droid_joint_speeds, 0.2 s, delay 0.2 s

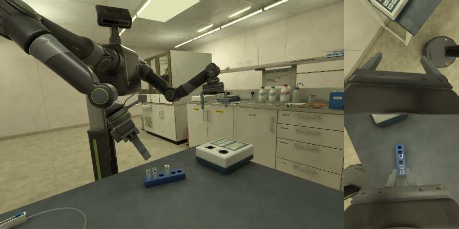R joints -46 99 111 -96 16 -12, 355 -521 100, 45 13 -88, 44 -90 9, 24. L joints 53 -14 70 20 -111 107, 597 -60 177, -2 -40 -92, -97 21 -8, 110. Torso joints 800. Camera 524 -994 299, -16 97 -17, 99 15 -6

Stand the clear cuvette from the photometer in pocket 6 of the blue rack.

done
